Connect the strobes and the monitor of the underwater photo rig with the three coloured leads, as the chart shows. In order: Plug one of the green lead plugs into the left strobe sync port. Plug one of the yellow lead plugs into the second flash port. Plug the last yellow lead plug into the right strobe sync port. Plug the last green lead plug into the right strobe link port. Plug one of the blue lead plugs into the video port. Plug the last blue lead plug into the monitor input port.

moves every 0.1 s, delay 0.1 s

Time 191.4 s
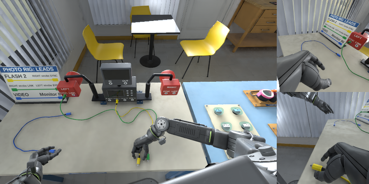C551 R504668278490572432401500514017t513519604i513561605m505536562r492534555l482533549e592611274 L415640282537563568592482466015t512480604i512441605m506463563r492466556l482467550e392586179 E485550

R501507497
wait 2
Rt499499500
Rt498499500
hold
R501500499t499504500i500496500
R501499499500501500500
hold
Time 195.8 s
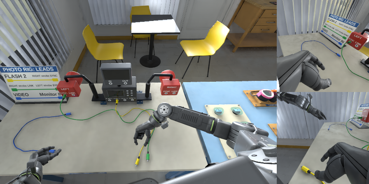C551 R506655292489572432401500516015t512520604i513559605m506536562r492534555l482533548e593606280 L415640282537563568592482466015t512480604i512441605m506463563r492466556l482467550e392585179 E485550

R498506487500502500500
R496512476500506500500e508502488
R495518468500512500500
R495523467500514500500
R496525471500513500500
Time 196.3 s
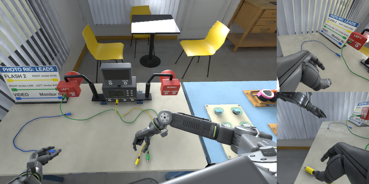C551 R505660284483572433403500524016t512519604i513559605m506536562r492534555l482533550e595606276 L415640281537563568592482466015t512480604i512441605m506463563r492466556l482467550e392585179 E485550

R497524479500509500500
R498521486
R498517491
R499512495
R500507497
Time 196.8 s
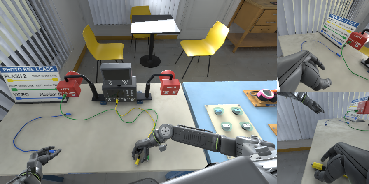C551 R503669277477572434406500534016t512519604i513559605m506536562r492534555l482533550e596610269 L415640282537563568592483466015t512480604i512441605m506463563r492466556l482467550e392585179 E485550

hold
Ri500501500
Rt499499501
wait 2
R501501498500501500500t498502500i499498500
R501500499500502500500t498505500i499496500
hold
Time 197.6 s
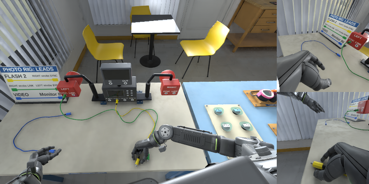C551 R503670277476572435406500534015t514520605i513559605m506536562r492534555l482533550e596610269 L415640282537563568592483466015t512480604i512441605m506463563r492466556l482467550e392586179 E485550

R501500499t499505500i500495500
Rt499505500i500495500
Rt499505500i500495500
Rt498506500i500495500
Rt499506500i501494500
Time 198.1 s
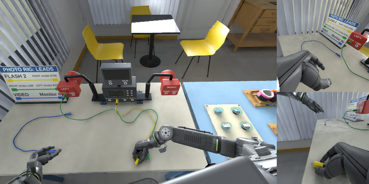C551 R503669277475572435406500535005t514527605i513553606m506536562r492534555l482533550e596610269 L415640282537563568592483466015t512480604i512441605m506463563r492466556l482467550e392585179 E485550

Rt499503499i500498499
Rt499510496i501490496r500500499l500500499
Rt501517493i503483493m500500498r500500498l501500498
Rt501522491i504480492m500500497r500500497
Rt500515494i502486495l501500498
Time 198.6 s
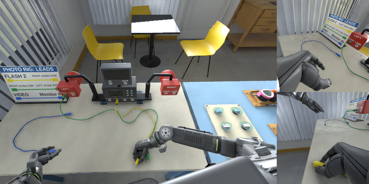C551 R503670277475572435406500535002t514529605i514551605m506536561r492534554l482533549e596610269 L415640282537563568592483466015t512480604i512441605m506463563r492466556l482467550e392585179 E485550

Rt499509497i498491497m500500497r500500498l501500498
Rt500510497i496490497r500500498l500500498
Rt500509497i500490497m500500497r500500498l500500498
Rr499500498l500500498
R501496500500501500500i501490497m500500497r499500498
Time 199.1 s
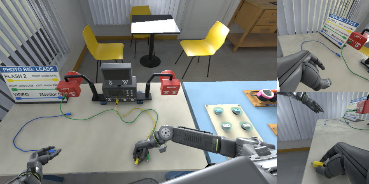C551 R503669277476572435406500535002t514530604i513552606m506536556r492533550l483533545e596610269 L415640282537563568592483466015t512480604i512441605m506463563r492466556l482467550e392585179 E485550

R503488501499502499500t500508497i501491497r500501498l500501498
R507479505496506497500
R511474511492514493500m500501499r500501499
R515474517488521489500t501510497l500501499
R518477521485527488500t501512497i502489497m500501499r499501499
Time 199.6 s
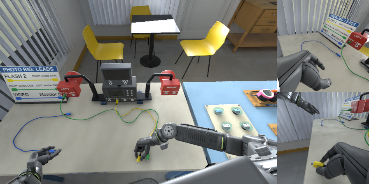C551 R505663279473570434410507544003t513529604i513552605m506537554r492534548l482534543e600607269 L415640282537563568592482466015t512480604i512441605m506463563r492466556l482467550e392585179 E485550

R520481524485529488500t501513496i502488496
R521485525485531488500t501515495i502486495r500501499l500501500
R521488526487533489500t502516494i503484494r500501499
R521490525488534490500t502518493i503482493
R522491525489534492500
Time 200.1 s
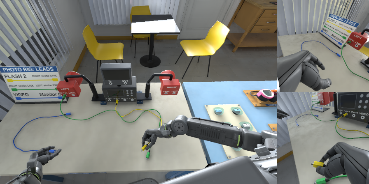C551 R513655291453562437444535575002t513530604i514552606m506538553r491536547l482535543e610596269 L415640282537563568592483466015t512480604i512441605m506463563r492466556l482467550e391585179 E485550

R522491525490535493500
R522492525490535495500
R522493525491536496500
R522493525492536497500
R522493525493537498500
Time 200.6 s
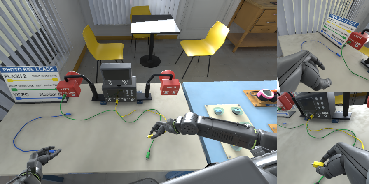C551 R522652302431559458489549587002t513530604i513552605m506538553r491536547l482535543e616590264 L415640282537563568592483466015t512480604i512441605m506463563r492466556l482467550e391585179 E485550

R521494525493537499500
R521494524493537500500
R521495524493537501500
R520495524493537502500e496514479
R520495524493537504500
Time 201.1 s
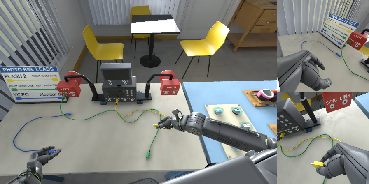C551 R529650313418557489529557577002t513530604i513552605m506538553r491536547l482535543e617592257 L415640282537563568592483466015t512480604i512441605m506463563r492466556l482467550e391585179 E485550

R519495525492537505500
R518495525492537506500
R518495525491536507500
R517495526491536509500
R516495526490535510500e479525494
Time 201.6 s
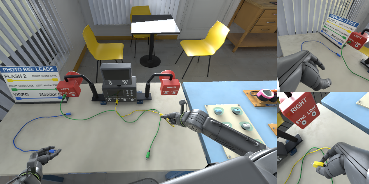C551 R537647325418551526557568547002t513530604i513552605m506538553r491536547l482535543e612600249 L415640282537563568592483466015t512480604i512441605m506463563r492466556l482467550e391585179 E485550

R515495528490534511500e477524500
R514495529489533511500e476523507
R513495531488532512500e474522512
R511496532488530512500e473520518
R508496531489525511500
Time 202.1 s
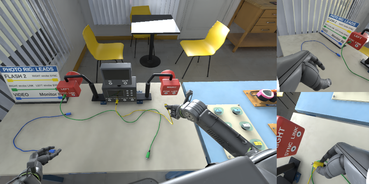C551 R544645340432545558556583503002t513530604i513552605m506538553r491536547l482535543e601611251 L415640282537563568592483466015t512480604i512441605m506463563r492466556l482467550e391586179 E485550

R505497529493517507500
R502498521496509504500
R501499512
Rt503515495i502485495
R501499500500501500500t502510497i501491497
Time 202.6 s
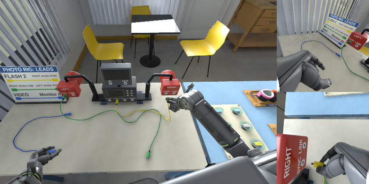C551 R546644348438544565550586489002t513530604i513552605m506538553r491536547l482535543e596614257 L415640281537563568592483466015t512480604i512441605m506463563r492466556l482467550e392586179 E485550

Rt502508498i501492498
hold
hold
R500499503502500500500t500508497
R500498507504499500500
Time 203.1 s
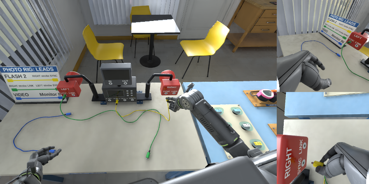C551 R546644349439544566550586489003t514530605i513553606m506538553r491536547l482535543e595614257 L415640282537563568592483466015t512480604i512441605m506463563r492466556l482467550e392586179 E485550

R500497510505499500500
R500497510506499500500
R501498509
R501499508
R501499507
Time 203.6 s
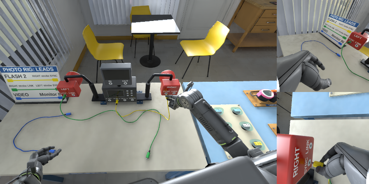C551 R546643353438540567550586495003t514530604i513553606m506538553r491536547l482535543e594615259 L415640282537563568592483466015t512480604i512441605m506463563r492466556l482467550e392586179 E485550

R500499506
R500499504
Rt500507498
Rt500508498i502490497
Rt500510497i502488496
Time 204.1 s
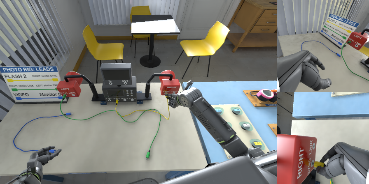C551 R546643355438540567550586495003t513530604i513553606m506538553r491536547l482535543e594615260 L415640282537563568592483466015t512480604i512441605m506463563r492466556l482467550e391586179 E485550

Rt501513496i503486495
Rt501514495i502484494
Rt502522491i504477490
R500499501t504528487i506472486
R500499502t504528486i506471485
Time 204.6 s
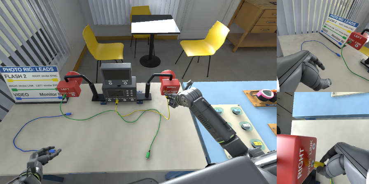C551 R546643355438540567550586495002t512531604i513552605m506538553r491536547l482535543e594615260 L415640282537563568592483466015t512480604i512441605m506463563r492466556l482467550e391586179 E485550

R500499503
R499498504
R499498505
R499498505
R499498505
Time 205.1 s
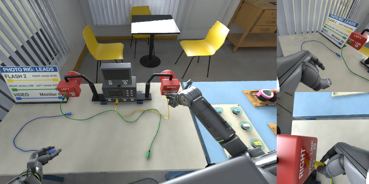C551 R545643356438540567550586494001t512532604i513553606m506538553r491536547l482535543e593615262 L415640282537563568592483466015t512480604i512441605m506463563r492466556l482467550e391586179 E485550

hold
hold
R498499505
R498499506
R497498508
R497498509
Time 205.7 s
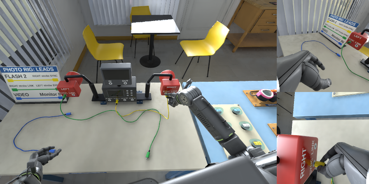C551 R545643356438541567550586494000t512532604i513553606m506538553r491536547l482535543e593615262 L415640282537563568592483466015t512480604i512441605m506463563r492466556l482467550e391586180 E485550

R497498510
R497498510
hold
hold
R498499508
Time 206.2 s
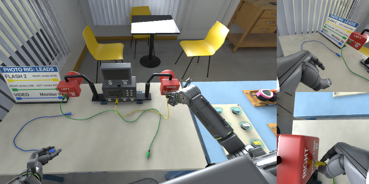C551 R545643358438541567550586494000t510534603i512555606m506538553r491536547l482535543e592615264 L415640282537563568592483466015t512480604i512441605m506463563r492466556l482467550e391586180 E485550

hold
hold
hold
hold
R499499501
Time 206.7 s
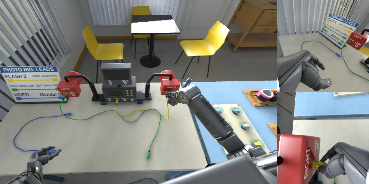C551 R545643358438541567550586494000t510534603i512555606m506538553r491536547l482535543e592615264 L415640282537563568592483466015t512480604i512441605m506463563r492466556l482467550e391586179 E485550

R499500498
R500501497e504499496
R500501496e504499497
Re503499498
Rt503522490i505472488
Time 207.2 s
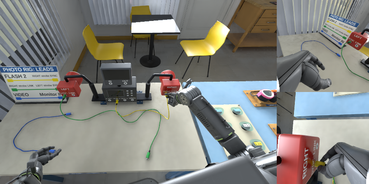C551 R545643356438540568550586495000t512533603i513554606m506538553r491536547l482535543e593615262 L415640281537563568592483466015t512480604i512441605m506463563r492466556l482467550e391586179 E485550

Rt501515494i503480493
Rt502517493i503479492
Rt502521491i504476490
Rt503524488i505474488
Rt501513496i502486496
Rt500499500i499500500
Ri499501500
Rt500498500i500501500
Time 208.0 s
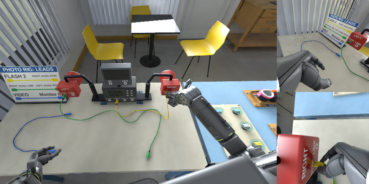C551 R545643356438540568550587495003t511531604i512555606m506538553r491536547l482535543e593615261 L415640281537563568592483466015t512480604i512441605m506463563r492466556l482467550e391585179 E485550

Rt500498500i500502500
Rt500498500
Rt500491500i500506499m500500503r500500502l500498502
Rt501491500i500504499m500499506r500499503l500499502
Ri500502499m500498506r500498506l500498505
Ri500499500m500499506l500500503
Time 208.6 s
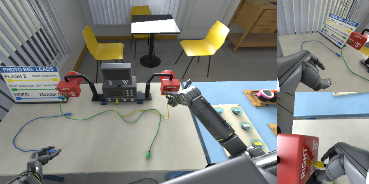C551 R545643356438540568550586495014t512521604i512560605m506537557r492535549l481534545e593615262 L415640282537563568592483466015t512480604i512441605m506463563r492466556l482467550e392586179 E485550

R503498496r500500503l500500502
R507494489r500500502l501500501
R512491480501496499500r500500502l501500501
R515488470502490496500l500500501
R513488466504481493500l500500501
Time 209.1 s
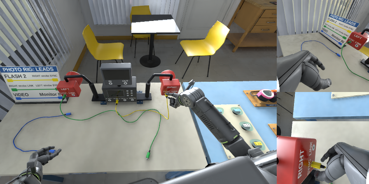C551 R548641352437540566551586496015t512520604i513559605m506536562r492534554l482533548e596614259 L415640281537563568592482466015t512480604i512441605m506463563r492466556l482467550e392586179 E485550

R508490466505474491500r500500501l500500501e539469482
R502493469506468491500
R498495472506465492500
R496497475506464494500m499501501
R494498476507463495500
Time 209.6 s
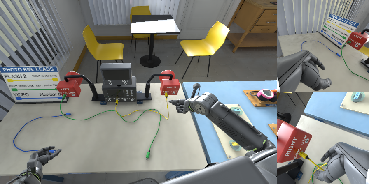C551 R549638339421545541557579524015t512520604i513559605m506536562r492534556l482533549e610602252 L415640282537563568592483466015t512480604i512441605m506463563r492466556l482467550e391586179 E485550

R492499477508463497500
R490500478508463499500
R489501480508463501500
R488502481509464502500
R488503482509464503500
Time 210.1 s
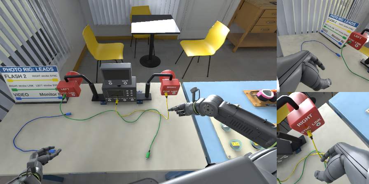C551 R544639328411545500537573558016t512520604i513559605m505537562r492534556l482533549e619589254 L415640282537563568592483466015t512480604i512441605m506463563r492466556l482467550e391586179 E485550

R487504482510464504500
R486504482511464505500
R485505482512465506500
R484505482513465507500
R483506482514465507500
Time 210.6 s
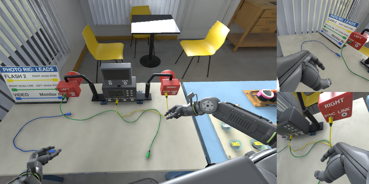C551 R538641319419543459493562578016t512520604i513559605m505537562r492534556l482533549e617590258 L415640282537563568592483466015t512480604i512441605m506463563r492466556l482467550e391586179 E485550

R482506482515466508500
R482507483515466508500
R482508482516467508500
R482509482517467508500
R482509482519468509500
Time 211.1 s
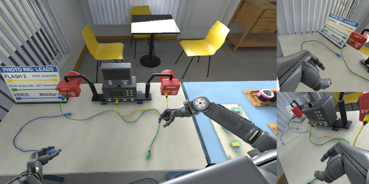C551 R532644311441547434449541575016t512520604i513559605m505537562r492534556l482533549e610600261 L415640282537563568592483466015t512480604i512441605m506463563r492466556l482467550e391586179 E485550

R482510482520469509500
R483512482520470509500
R483514481521471508500
R484517481521472507500
R484519481522474507500
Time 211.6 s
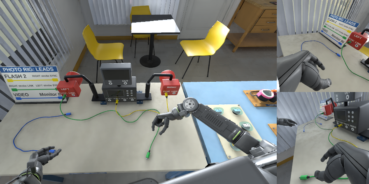C551 R525650303465561429417514553016t512520604i513559605m505537562r492534556l482533549e602607263 L415640282537563568592483466015t512480604i512441605m506463563r492466556l482467550e391586179 E485550

R487520482518479506500e491506504
R490521485513486504500e496503504
R494517489507492502500e498501503
hold
hold
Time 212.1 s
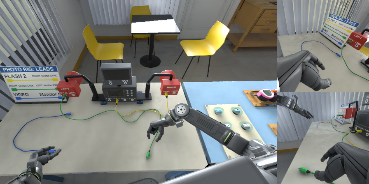C551 R521658298475572435407501536016t512520604i513559605m505537562r492534556l482533549e600609265 L415640282537563568592483466015t512480604i512441605m506463563r492466556l482467550e391585179 E485550

hold
hold
R497502489
R493507478501501501500
R489515468
R488522464501502501500
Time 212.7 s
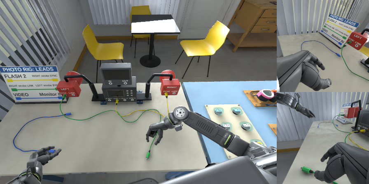C551 R520659294475572435407500536016t512520604i513559605m505537562r492534556l482533549e600609263 L415640281537563568592482466015t512480604i512441605m506463563r492466556l482467550e391585179 E485550

R490525469
R493523478
R496518489
R498512494
R500507498
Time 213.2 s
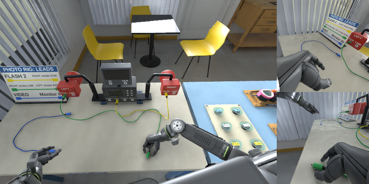C551 R516669284473572436407499538016t512520604i513559605m505537562r492534556l482533549e598613256 L415640282537563568592483466015t512480604i512441605m506463563r492466556l482467550e391585179 E485550

hold
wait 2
R500500499500498500500t499504501i500495500l501499501
R500499500500497500500
R500499500500497500500t499504500i500494500
R500499500500498500500t499506500i500494500
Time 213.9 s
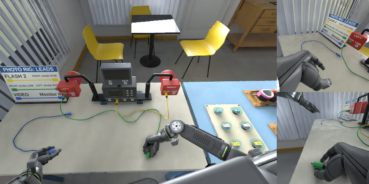C551 R516669284474572436407499536013t514521605i513556606m505537563r492534556l482533550e598613257 L415640282537563568592483466015t512480604i512441605m506463563r492466556l482467550e391586179 E485550

Rt499506500i500494500
Rt499505500i500494500
Rt499502499i500497499
Rt500510497i502490497m500500499r500500499l500500499
Rt501517494i503484493m500500497r500500497l500500498
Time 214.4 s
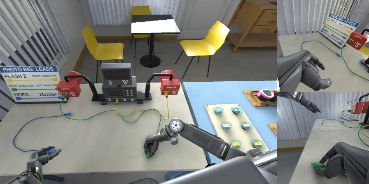C551 R516669284476572435406500535005t513526605i513550606m505537563r492534556l482533550e597613257 L415640282537563568592483466015t512480604i512441605m506463563r492466556l482467550e391585179 E485550

Rt501513496i502488496
Rt501510497i501491497m500500497l501500498
Rm500500497r500500498l501500498
Rr500500498
Rm500500497r500500498l500500498
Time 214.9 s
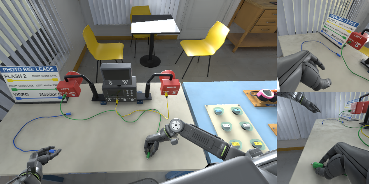C551 R516669284476572435406500535004t513527605i513550606m505537557r492534551l483533546e597613257 L415640282537563568592483466015t512480604i512441605m506463563r492466556l482467550e391585179 E485550

hold
Rm500500498r500500498l500500498
R501495500m500500498r500500498
R503487500499501499500
R507479503495505497500i501492497m500500498r500501498l500501499
R511473507489512494500
R515472512483518491500i502491497
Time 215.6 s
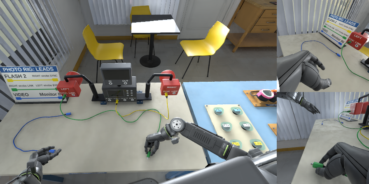C551 R517665285475571434407503538004t513527605i513550606m505538554r492534548l482533544e601610258 L415640282537563568592483466015t512480604i512441605m506463563r492466556l482467550e392585179 E485550

R518474515479523489500t502512496i502489496m500500499r500501499l500501499
R519478518478526489500t502513495i502487495
R520481519479528488500t502515495i502485494
R521484520481530488500t502516494i503484493r499501499l500501500
R522486520482531488500t502518494i503482493
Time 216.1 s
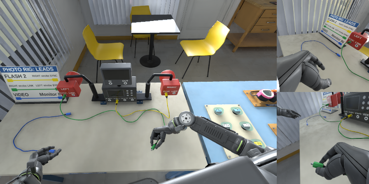C551 R523655291462557427425527560004t513528604i513550605m505538553r492535547l482534543e607604258 L415640282537563568592483466015t512480604i512441605m506463563r492466556l482467550e391585179 E485550

R522488520483532489500i503483493
R522489520485532489500
R522490521486533489500
R521490521487534490500
R521491521488534491500
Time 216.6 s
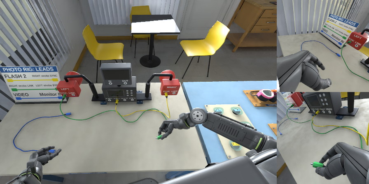C551 R532650300439549437464553576003t513528604i514550605m505537553r491536547l482535543e615594257 L415640282537563568592483466015t512480604i512441605m506463563r492466556l482467550e391585179 E485550

R521492521490535492500
R521493521491535493500
R521493521492536494500t502512496i502487495
R520494522492536495500t502514495i502486494
R520494522493537496500t502516495i502484494
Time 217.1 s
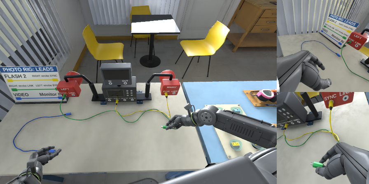C551 R540647310420549466510567574003t513528604i514550605m505537553r491536547l482535543e621583256 L415640282537563568592483466015t512480604i512441605m506463563r492466556l482467550e391585179 E485550

R519495523493537497500t502518493i503483493
R519495522494538499500
R518496523494538500500i503482493
R518497524494538501500t503517494
R517498525494537503500
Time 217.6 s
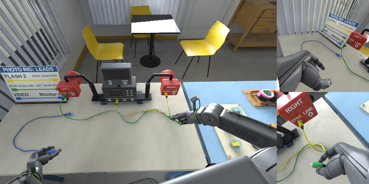C551 R548645322414551509548573548002t512529604i518550606m505537553r491536547l482535543e620588249 L415640282537563568592483466015t512480604i512441605m506463563r492466556l482467550e391585179 E485550

R516498526494537505500t506516494i498481491
R515498527494536506500
R513499528493536508500
R512499531493534509500i503483493
R510500533493532510500e475528514
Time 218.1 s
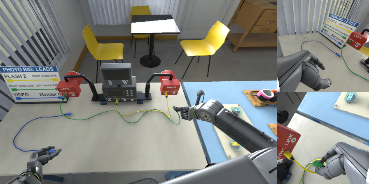C551 R555644333424547544559579516003t516528604i513549605m505537553r491536547l482535543e613599246 L415640282537563568592483466015t512480604i512441605m506463563r492466556l482467550e391585179 E485550

R507500532494526509500e478522518
R504500529496518506500t499518493e482515520
R502499521498510503500
R501499512
R501499504500502501500t499515495i502486494
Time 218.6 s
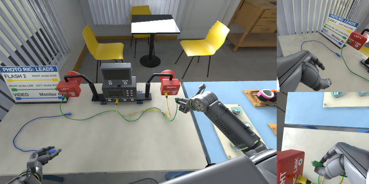C551 R558644347438544565551586490003t516528604i513549605m505537553r491536547l482535543e604608253 L415640281537563568592483466015t512480604i512441605m506463563r492466556l482467550e391585179 E485550

Rt498509497i501491497
R500499499t498507498i501492497
hold
hold
Rt500508498
